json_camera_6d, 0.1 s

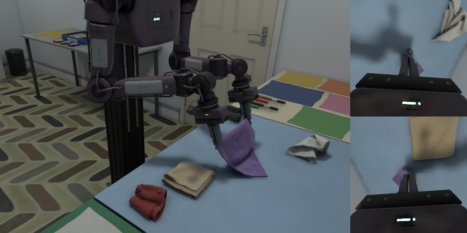R 146 86 988, 25 94 24, -75 4 66, 4. L 295 3 1166, 25 94 24, 76 -3 -65, 5. Base. Camera 1425, 2 -90 -45
{"right": {"position": [0.146, 0.086, 0.988], "rotation": [-0.609, 0.343, -0.715, -0.752, 0.037, 0.658], "gripper": 0.004}, "left": {"position": [0.295, 0.003, 1.166], "rotation": [0.606, -0.339, 0.720, 0.756, -0.034, -0.653], "gripper": 0.005}, "base": [0.000, 0.000, 0.000]}

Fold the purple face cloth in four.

{"right": {"position": [0.121, 0.088, 1.010], "rotation": [-0.609, 0.341, -0.716, -0.761, 0.004, 0.649], "gripper": 0.000}, "left": {"position": [0.270, 0.004, 1.188], "rotation": [0.606, -0.342, 0.718, 0.764, 0.001, -0.645], "gripper": 0.000}, "base": [0.000, 0.000, 0.000]}
